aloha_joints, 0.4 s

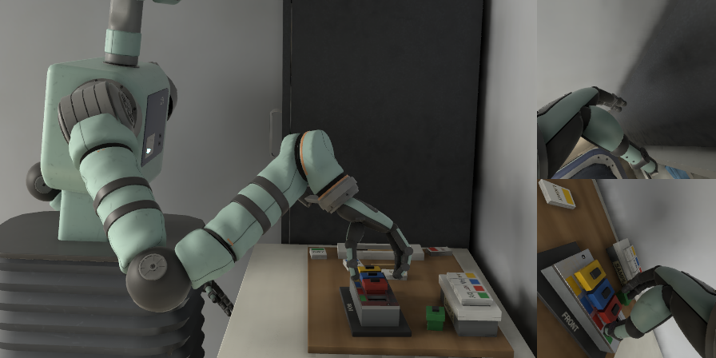R joints 29 41 -6 120 61 -119 51, 505 -327 938, 7 -34 -94, 99 13 2, 51, tips 12 7 105, 18 70 106, 3 70 105. L joints -50 -4 -7 118 23 -26 84, 200 216 673, 63 -58 -51, -28 -79 54, 81, tips 13 10 103, 18 -89 104, 3 -89 105. Torso joints 238. Base. Camera 417 -1433 1301, -7 98 -20, 100 7 0
[-0.865, -0.062, -0.122, 2.058, 0.409, -0.456, 1.465, 1.00, 0.013, 0.010, 0.103, 0.018, -0.089, 0.104, 0.003, -0.089, 0.105, 0.509, 0.718, -0.104, 2.087, 1.066, -2.079, 0.896, 0.63, 0.012, 0.007, 0.105, 0.018, 0.070, 0.106, 0.003, 0.070, 0.105, 0.238, 0.000, 0.000, 0.000]

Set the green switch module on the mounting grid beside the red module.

[-0.864, -0.062, -0.122, 2.058, 0.409, -0.457, 1.466, 1.00, 0.013, 0.010, 0.103, 0.018, -0.089, 0.104, 0.003, -0.089, 0.105, 0.509, 0.817, -0.008, 1.962, 1.272, -1.759, 0.331, 0.71, 0.013, 0.004, 0.105, 0.018, 0.074, 0.105, 0.003, 0.074, 0.105, 0.238, 0.000, 0.000, 0.000]
